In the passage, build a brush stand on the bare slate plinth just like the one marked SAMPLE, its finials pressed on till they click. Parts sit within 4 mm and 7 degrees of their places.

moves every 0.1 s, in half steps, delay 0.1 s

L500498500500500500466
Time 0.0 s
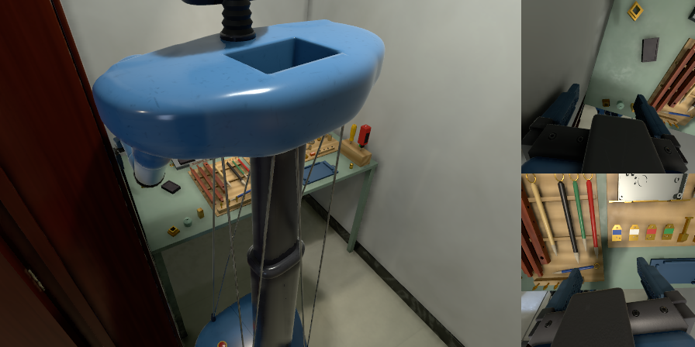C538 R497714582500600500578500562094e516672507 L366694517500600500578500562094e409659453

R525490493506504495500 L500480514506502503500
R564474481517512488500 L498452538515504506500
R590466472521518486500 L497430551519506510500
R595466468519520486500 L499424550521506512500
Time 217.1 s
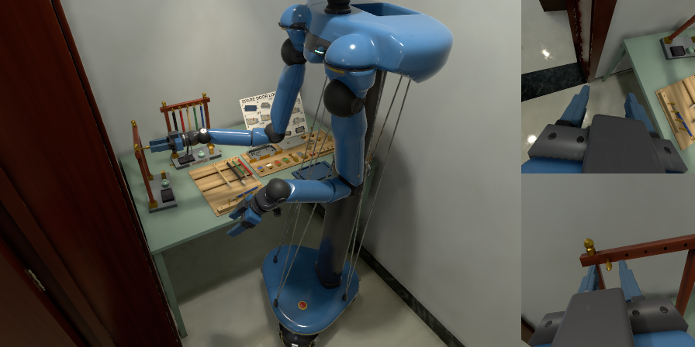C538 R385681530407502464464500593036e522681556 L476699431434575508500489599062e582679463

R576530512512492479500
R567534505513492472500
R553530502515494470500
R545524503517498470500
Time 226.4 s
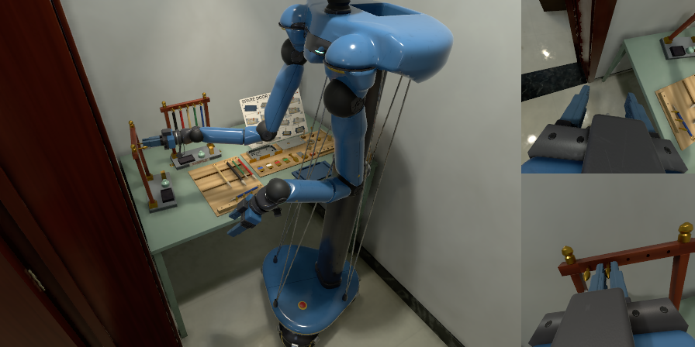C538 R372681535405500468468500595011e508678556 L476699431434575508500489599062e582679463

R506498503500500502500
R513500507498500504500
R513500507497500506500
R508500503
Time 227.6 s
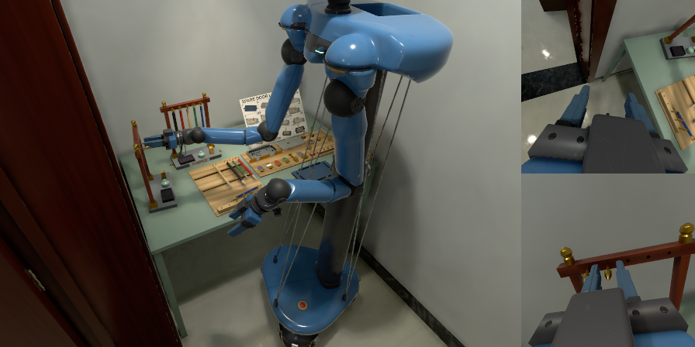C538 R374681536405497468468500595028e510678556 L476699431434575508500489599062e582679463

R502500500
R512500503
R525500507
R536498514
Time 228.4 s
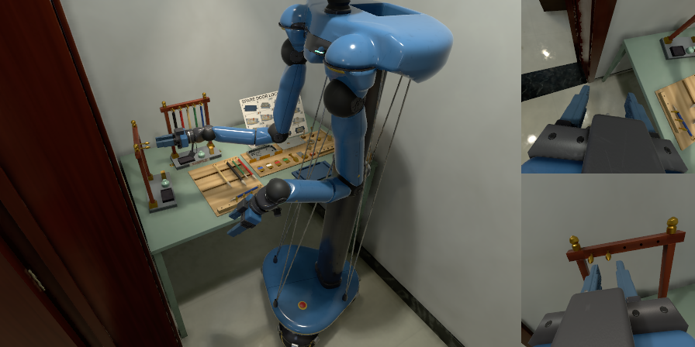C538 R388684540406503467467498594028e521681557 L476699431434575508500489599062e582679463

R571560490515498470500
R571564484515502468500
R572564480515504468500
R578560473512504466500
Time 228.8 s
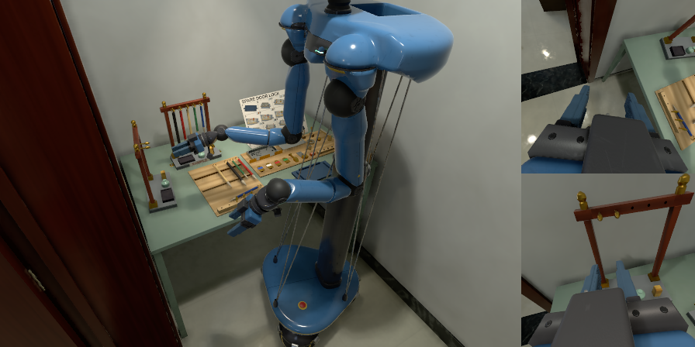C538 R405697538409528468466495594028e536682557 L476699431434575508500489599062e582679463

R583554469510504465500
R581550467510502465500
R576548463508500465500
R571548464508500465500
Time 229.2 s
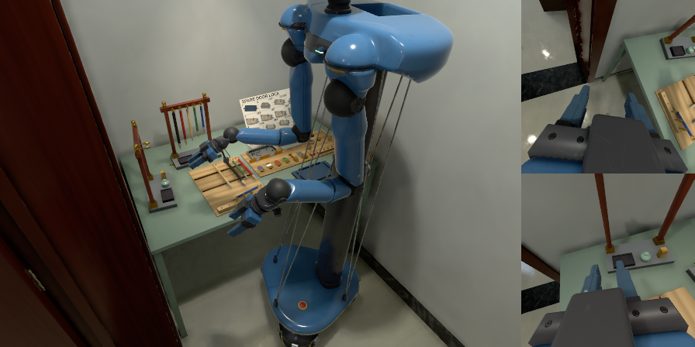C538 R423709531419553473466496594028e548681558 L476698431434575508500489599062e582679463

R563548469510498465500
R559548473510496465500
R558546478510496465500
R558542480512496464500
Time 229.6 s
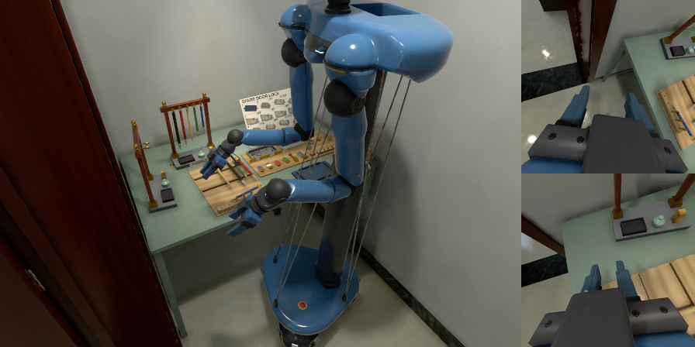C538 R439720524439576478464498593028e550681561 L476699431434575508500489599062e582679463

R559538484512494466500
R559538488512494466500
R559536490512494466500
R557530492512492466500
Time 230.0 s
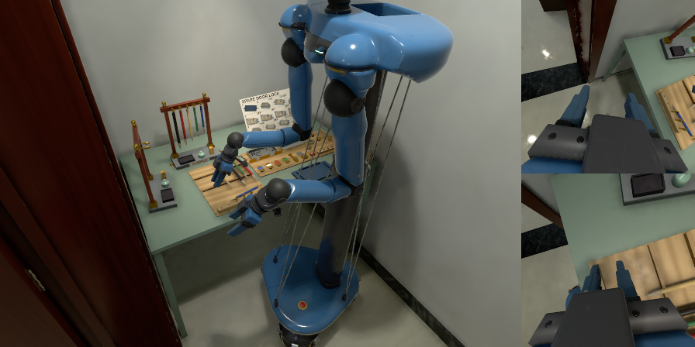C538 R450728521458589484461499592028e549681562 L476699431434575508500489599062e582679463

R558528496514492466500
R560524497514492466500
R560520497515492468500
R561520501515492468500
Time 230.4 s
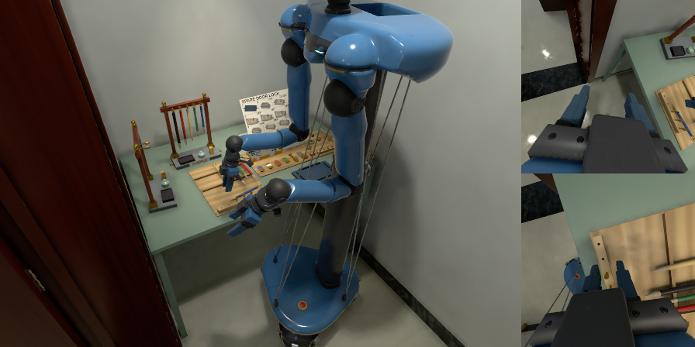C538 R465734520485599494455499589028e544681561 L476699431434575508500489599062e582679463

R555520502515492470500
R532520502508494481500
R510520501
R502514500
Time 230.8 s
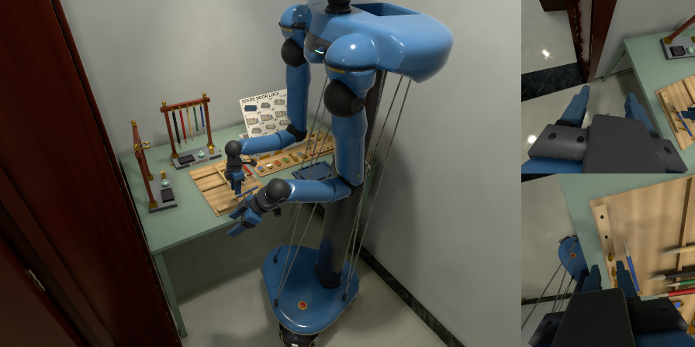C538 R473739521500600500451500587028e542682560 L476699431434575508500489599062e582679463

R500504500500500500500
hold
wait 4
R498500500
hold
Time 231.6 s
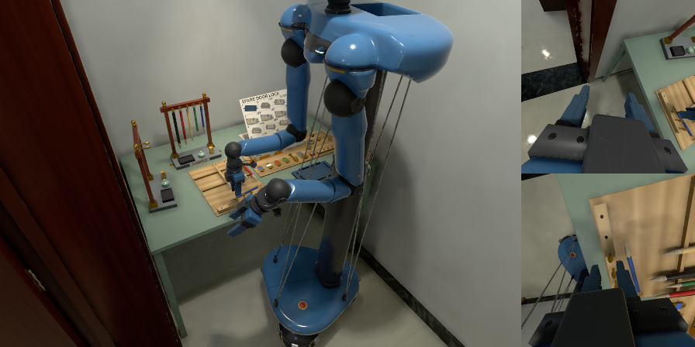C538 R473739521500600500451500587028e542682560 L476699431434575508500489599062e582679463

hold
hold
R500500502500500500508
R500502504
R498506504
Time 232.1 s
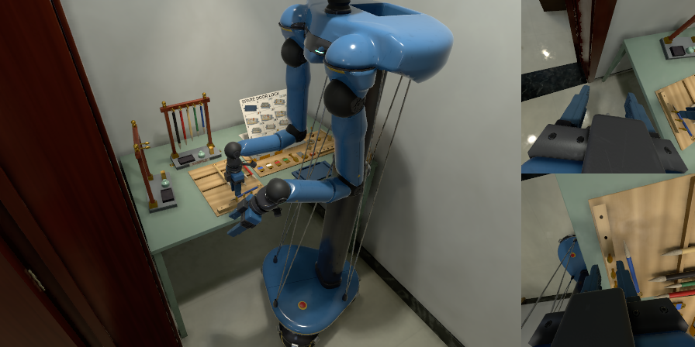C538 R473740521500600500451500587028e542682560 L476699431434575508500489599062e582679463

R498508504
R500510504
R500514502
R500522502
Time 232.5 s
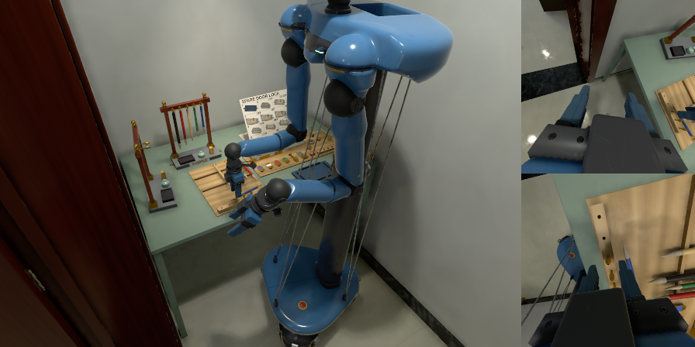C538 R472742522500600500451500587036e542682560 L476699431434575508500489599062e582679463

R500528500
R500530500
R500530500
R500524500
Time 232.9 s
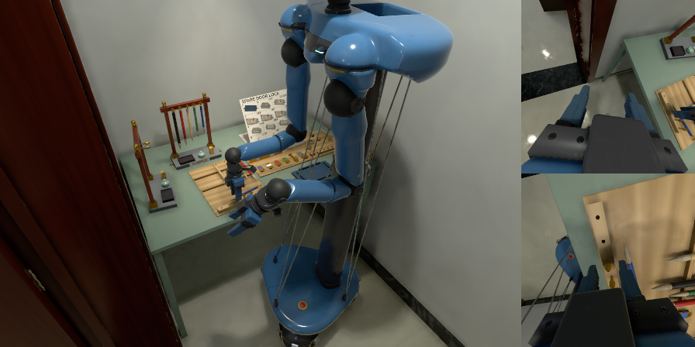C538 R472749522500600500451500587036e542682560 L476699431434575508500489599062e582679463

R500516500
R500508500
R500502500
hold
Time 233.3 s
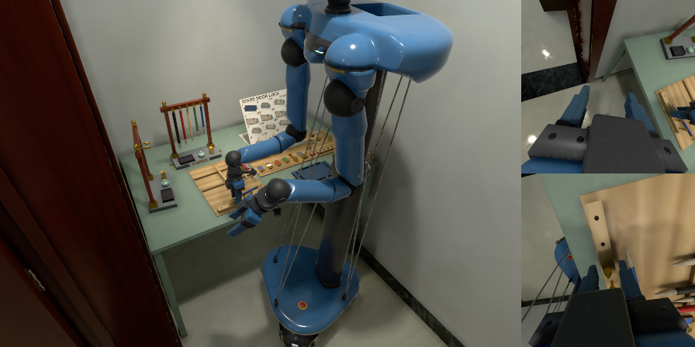C538 R472751522500600500451500587036e542682560 L476699431434575508500489599062e582679463

hold
R500500500500500500464
hold
hold
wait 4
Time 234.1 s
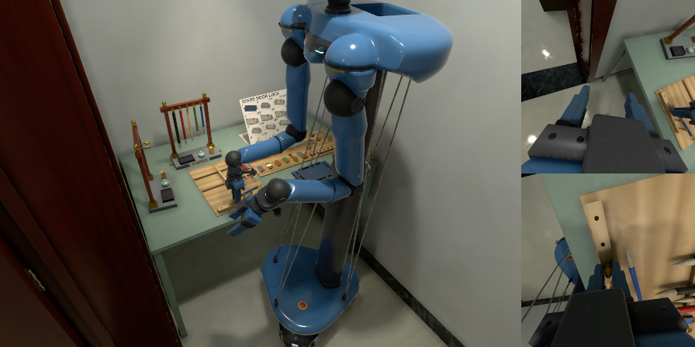C538 R472751522500600500451500587011e542682560 L476699431434575508500489599062e582679463

hold
R500496500
R500488500
R500480500
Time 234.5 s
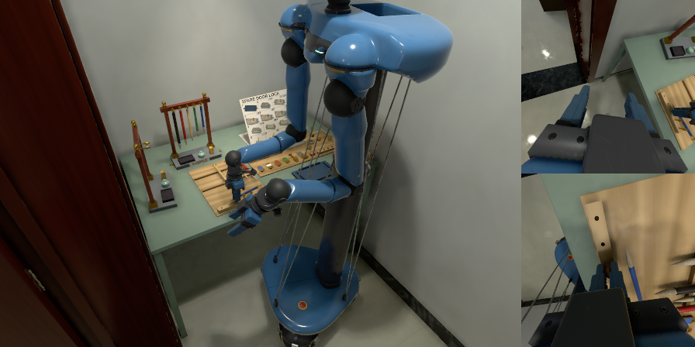C538 R472750522500600500451500587011e542682560 L476699431434575508500489599062e582679463

R500476500
R500472500
R500466500
R482462504495500507500
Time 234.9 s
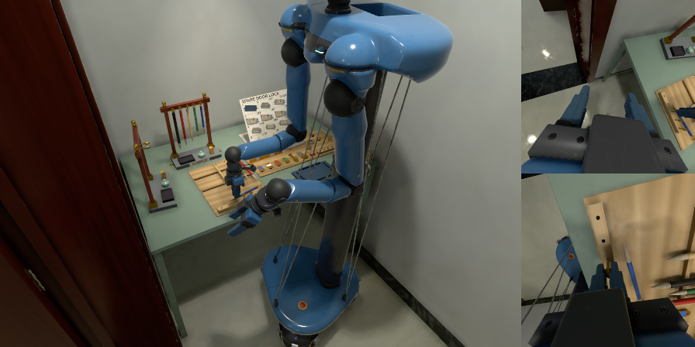C538 R472744522500600500451500587011e542682560 L476699431434575508500489599062e582679463

R451458509488504517500
R427456516483506524500
R420456521483508528500
R420456527485508530500
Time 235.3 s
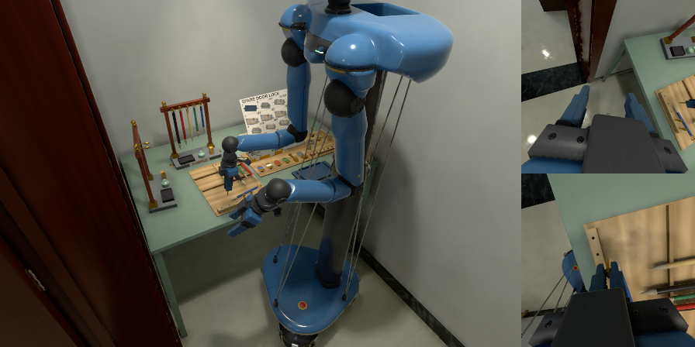C538 R458734525483598489454503589011e543682559 L476699431434575508500489599062e582679463

R423452533485506532500
R424450537485506532500
R424448542488506534500
R427446546490504533500
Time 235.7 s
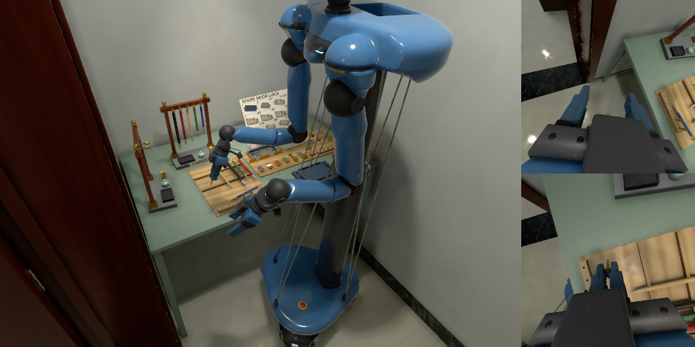C538 R441724533460589480458502591011e543682558 L476699431434575508500489599062e582679463

R429446548490504533500
R429446550490502533500
R429446552490502533500
R431450550490500533500
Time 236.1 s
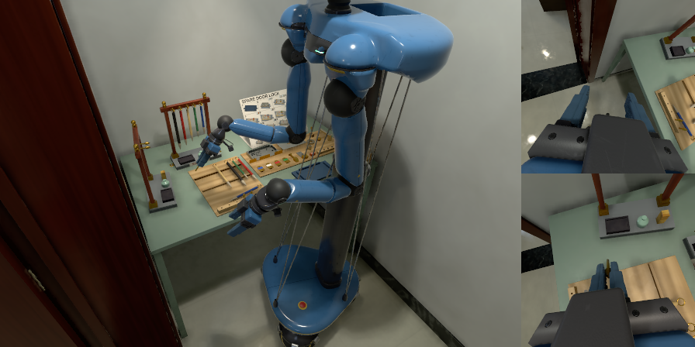C538 R427713543441577474459500591011e541682557 L476699431434575508500489599062e582679463

R431452548490498533500
R430454544488498534500
R430456538488498534500
R431458536487498532500
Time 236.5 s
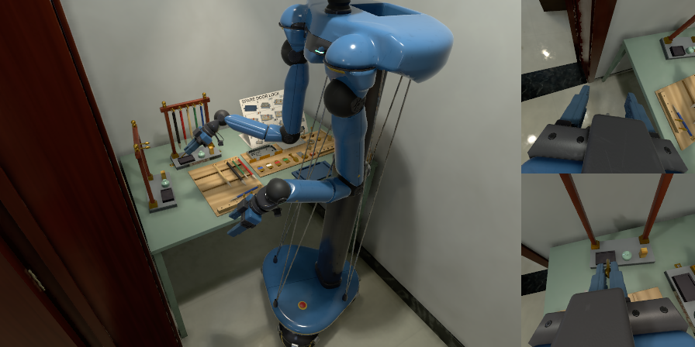C538 R410701554423554466458497591011e532682557 L476699431434575508500489599062e582679463

R431458534485498532500
R431458532485500532500
R431458530485502532500
R431456528483504530500
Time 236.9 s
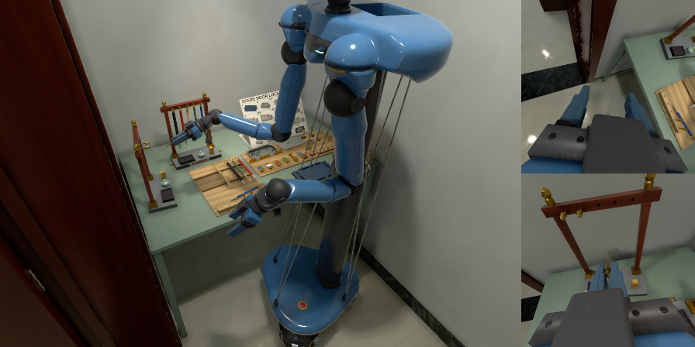C538 R394692561413530461458497591011e522681561 L476699431434575508500489599062e582679463

R429456528483504530500
R426458524483506530500
R421460517485508528500
R428470504490506519500
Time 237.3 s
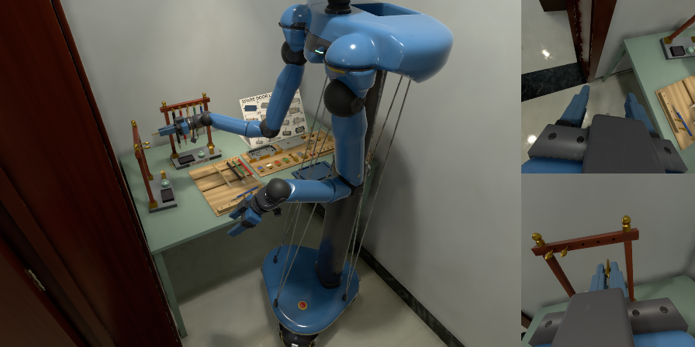C538 R377683566407505463463500593011e508677565 L476698431434575508500489599062e582679463

R447486490495504509500
R470498487
R489500491
hold
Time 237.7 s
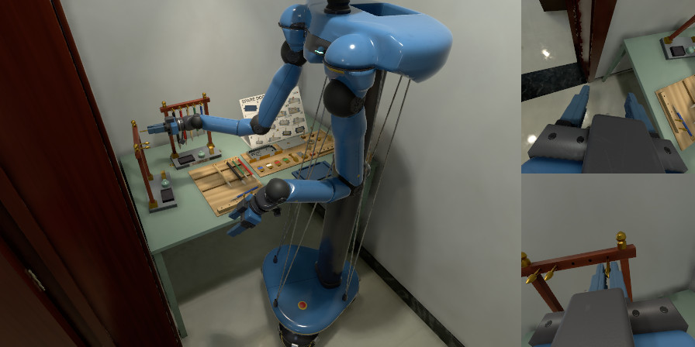C538 R369681565407500464464500593011e502675566 L476699431434575508500489599062e582679463

hold
hold
hold
R496498498500500500509
R492498497502502500500
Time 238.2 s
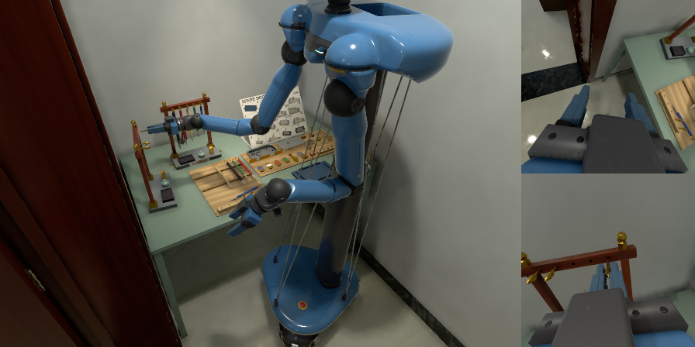C538 R369681565407500464464500593011e501674566 L476699431434575508500489599062e582679463

R492498497
R492500497
R489500495
R485498492
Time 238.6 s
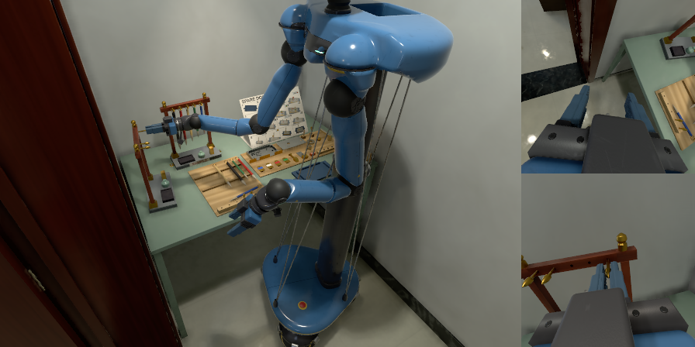C538 R367681564406501465465500594011e500674566 L476699431434575508500489599062e582679463

R481498492500500498500
R479498492502500496500
R481500492502500496500
R485498494502500496500
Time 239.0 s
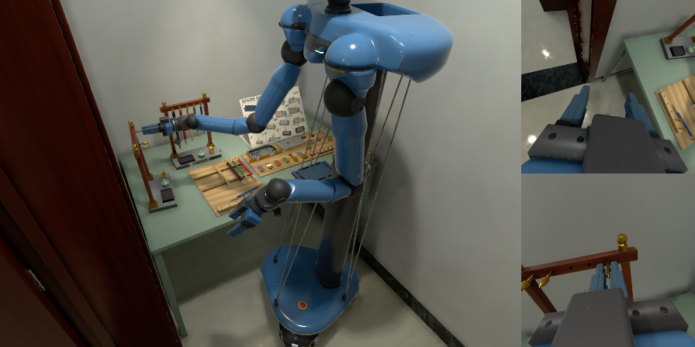C538 R363681562406502465465500594011e496672566 L476699431434575508500489599062e582679463

R496498498
R506500501500500500500
R513502505498500504500
R513502507499500506500
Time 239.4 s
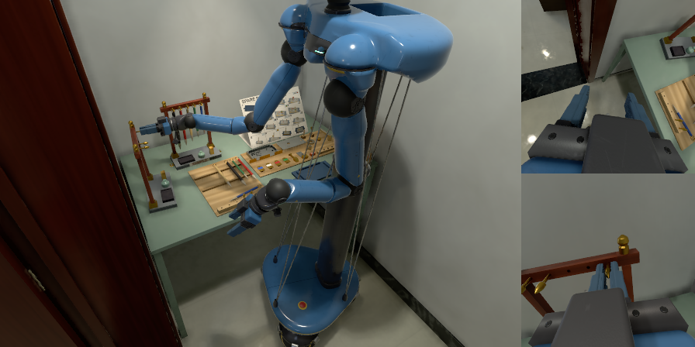C538 R362681562406503465465500594011e496672565 L476699431434575508500489599062e582679463

R509500505
hold
hold
R500498500500500500525
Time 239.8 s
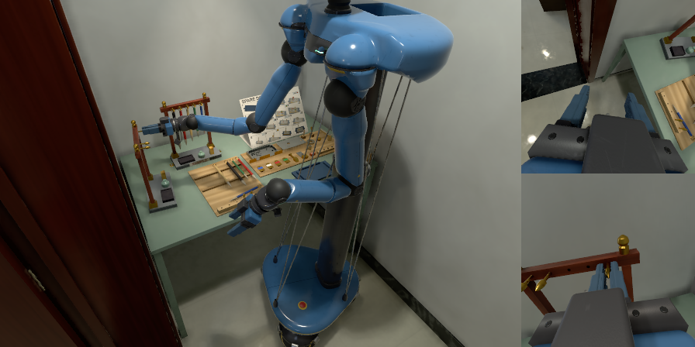C538 R364681563406501465465499594011e497672566 L476699431434575508500489599062e582679463

hold
hold
hold
hold
hold
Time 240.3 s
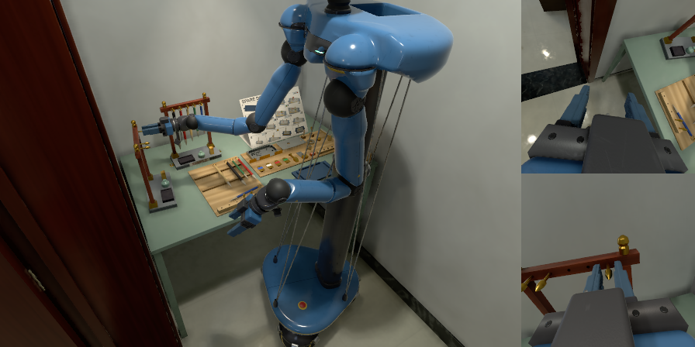C538 R364681563406501465465499594036e497672566 L476699431434575508500489599062e582679463

R502500500
R510500503
R523500508
R536500514
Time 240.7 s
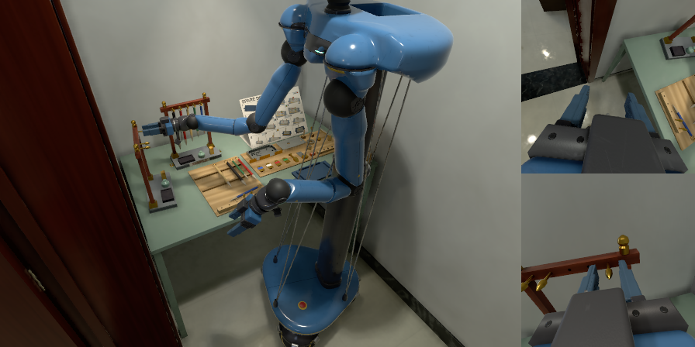C538 R365681563406501465465499594036e499673565 L476699431434575508500489599062e582679463

R548500517
R570510513505500493500
R587520505512500485500
R585528489518498480500
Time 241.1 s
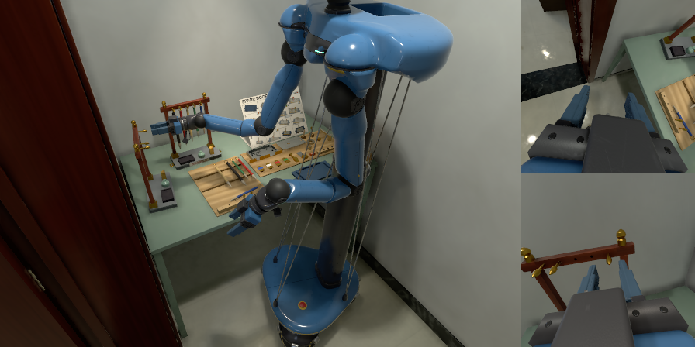C538 R378683566406506465465498594036e513679564 L476699431434575508500489599062e582679463

R574534476519498476500
R567538469519498472500
R567538467521498470500
R571534464519500470500
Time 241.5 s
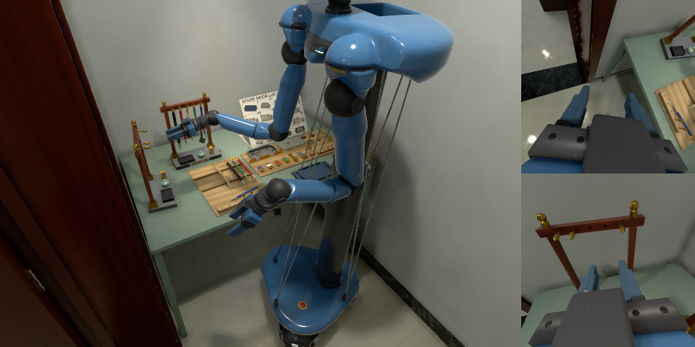C538 R395690561410529467463491592036e526681559 L476699431434575508500489599062e582679463

R576532461517502470500
R582530459517502468500
R588526458514502466500
R592526458512502466500
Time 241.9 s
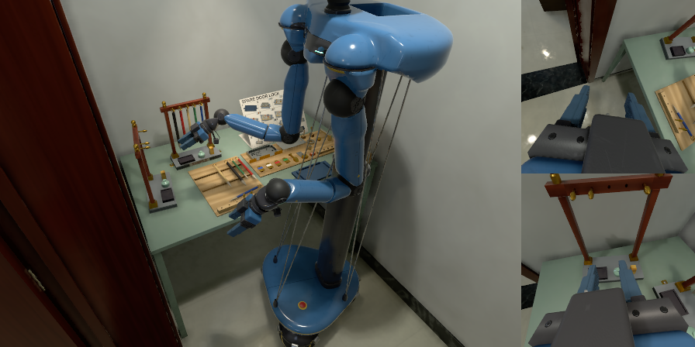C538 R413697553420554474462488592036e539682556 L476699431434575508500489599062e582679463

R594530458510502467500
R594534460508502465500
R596536459508502465500
R594540460508500465500
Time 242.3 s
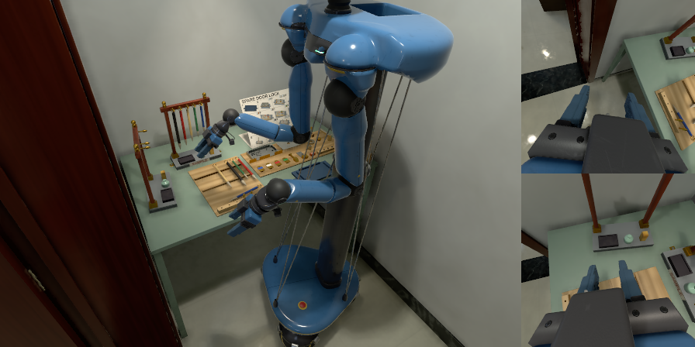C538 R434704544436574481462491592036e550681557 L476699431434575508500489599062e582679463

R590544462508500465500
R589548464508498465500
R585552467508496465500
R581554469510494465500
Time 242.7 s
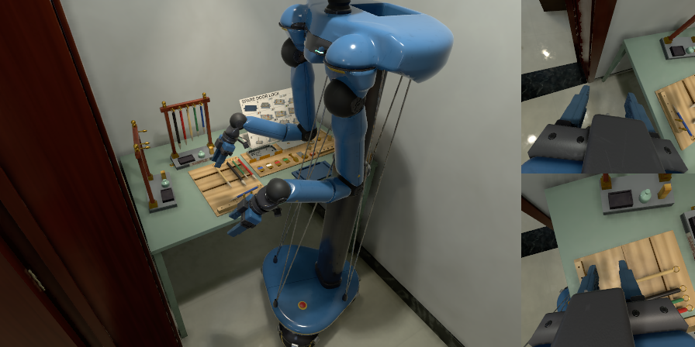C538 R451712537454588486460494592036e554680560 L476699431434575508500489599062e582679463

R579558469510494465500
R575560472510494465500
R574562476512492464500
R570564478512490466500
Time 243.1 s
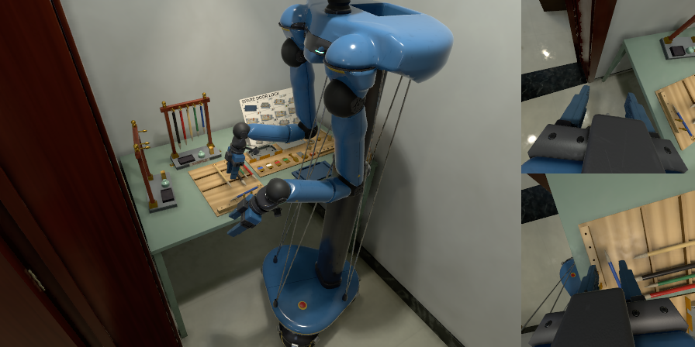C538 R471726530482598494456497590036e554680565 L476699431434575508500489599062e582679463

R564564481511490471500
R539550488506494481500
R514530496
R502514500
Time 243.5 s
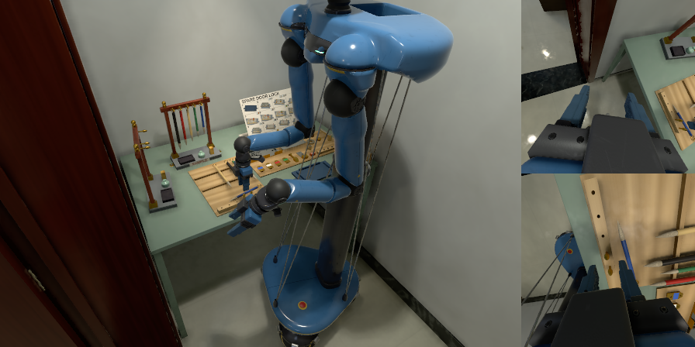C538 R482739527499600501451499587036e552680565 L476699431434575508500489599062e582679463

R500504500
hold
hold
R498514498
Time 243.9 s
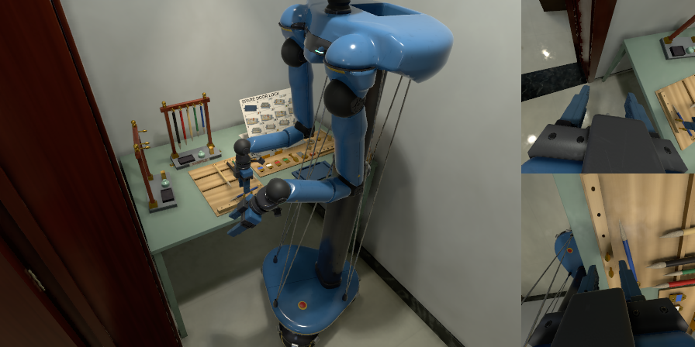C538 R482740527500600500451500587036e552680565 L476699431434575508500489599062e582679463

R496530496
R498538498500500498500
R500540498
R500534500
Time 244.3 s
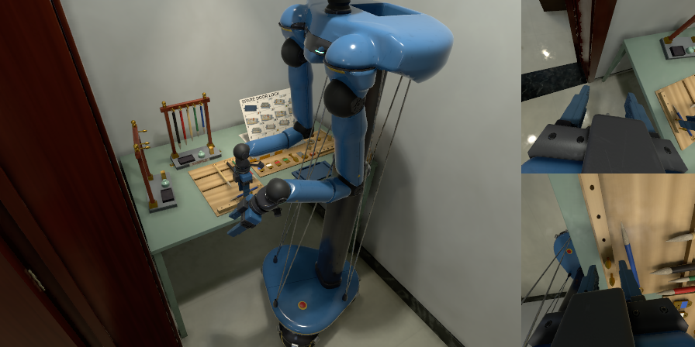C538 R481746527500600500451500587036e551680565 L476699431434575508500489599062e582679463

R500526500
R500514500
hold
hold
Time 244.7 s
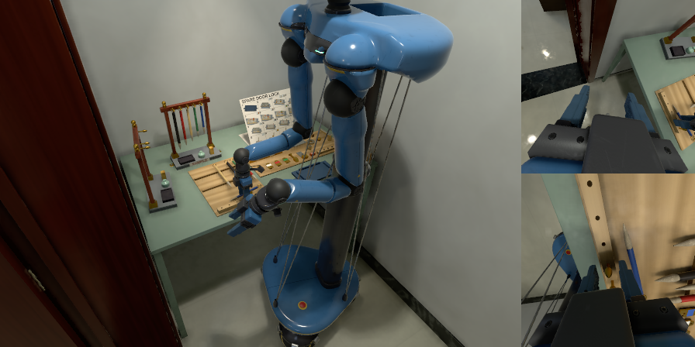C538 R481751527500600500451500587036e550680564 L476699431434575508500489599062e582679463

R502500500500500500464
hold
hold
hold
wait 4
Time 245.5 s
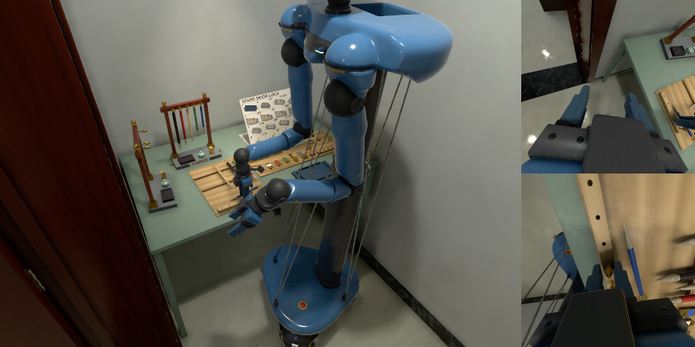C538 R481751527500600500451500587012e550680565 L476699431434575508500489599062e582679463

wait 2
R500498500
R500492500
R500484500
R500478500
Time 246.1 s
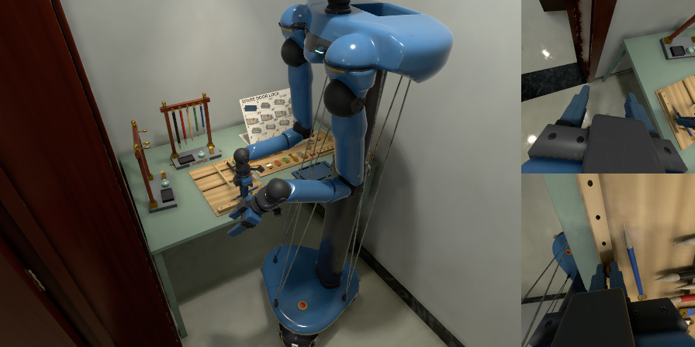C538 R481750527500600500451500587011e551680565 L476699431434575508500489599062e582679463

R500474502
R500468500
R494466499498500502500
R461464496491502513500
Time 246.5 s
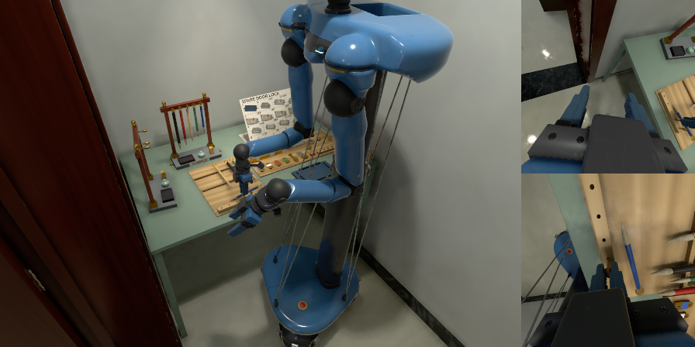C538 R481744527500600500451500587011e551680565 L476699431434575508500489599062e582679463

R427460496484506524500
R411458500483506528500
R408458504485506532500
R409456510486506534500
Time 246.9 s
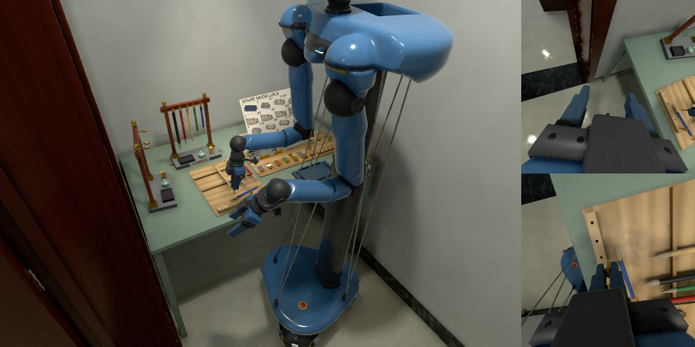C538 R465735526483598489454502589011e550681562 L476699431434575508500489599062e582679463

R411454516486506534500
R412450524488504534500
R413446530490504533500
R415444535490506535500
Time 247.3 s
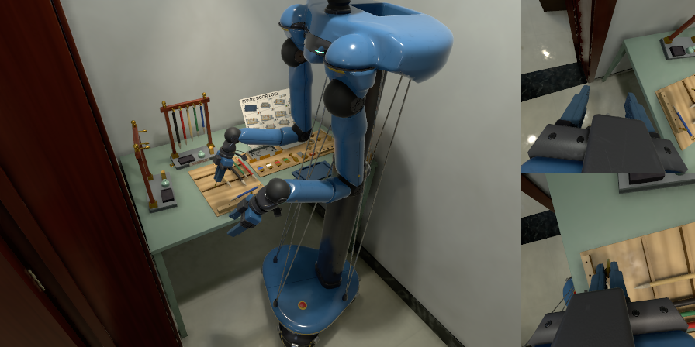C538 R446725531459589480457500590011e547681559 L476699431434575508500489599062e582679463

R416444539492504535500
R420442543492504535500
R423442547492504535500
R427444548494502535500
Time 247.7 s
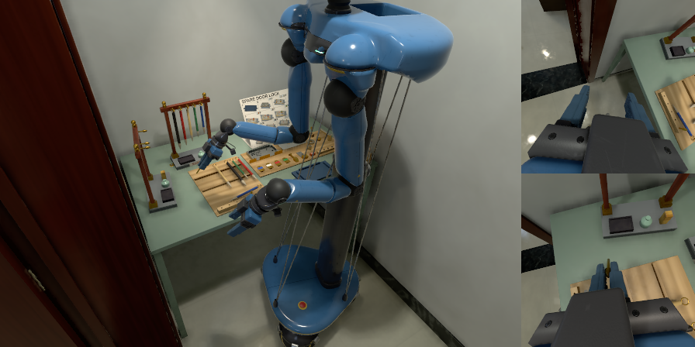C538 R427712539436573476460495592011e543682557 L476699431434575508500489599062e582679463

R429448546492500535500
R430452542490500535500
R432456538490498533500
R435458531487498532500
